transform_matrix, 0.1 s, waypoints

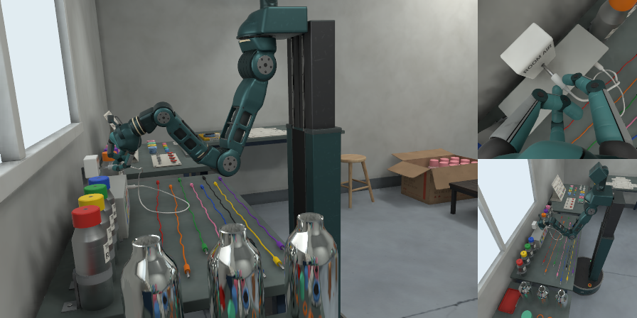R 576 -3 199, 44 -42 -79, -89 -28 -35, 21, tips 0 29 107, 16 9 153, -7 4 149. Base. Camera 497 1277 447, -25 -95 -20, -96 26 -5
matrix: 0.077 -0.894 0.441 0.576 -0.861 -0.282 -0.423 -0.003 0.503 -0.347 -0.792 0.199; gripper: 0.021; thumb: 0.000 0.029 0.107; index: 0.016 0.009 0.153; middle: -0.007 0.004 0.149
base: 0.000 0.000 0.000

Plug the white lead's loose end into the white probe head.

matrix: 0.074 -0.893 0.444 0.581 -0.863 -0.280 -0.420 -0.004 0.500 -0.352 -0.791 0.199; gripper: 0.006; index: -0.004 -0.003 0.141; middle: 0.011 -0.007 0.135
